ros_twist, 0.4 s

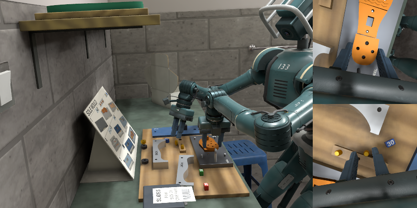R 503 -101 68, 28 17 -94, 51 -86 0, 29. L 378 52 80, 0 -33 -94, -100 -2 0, 48. Base. Camera 600 1147 547, -1 -97 -26, -100 3 -5

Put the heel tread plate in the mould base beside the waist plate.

right_twist: {linear: {x: 0.000, y: 0.000, z: 0.000}, angular: {x: 0.00, y: 0.00, z: 0.00}}
right_gripper: {position: 0.029}
left_twist: {linear: {x: -0.003, y: -0.004, z: -0.032}, angular: {x: 0.01, y: 0.00, z: -0.05}}
left_gripper: {position: 0.042}
cmd_vel: {linear: {x: 0.000, y: 0.000}, angular: {z: 0.000}}
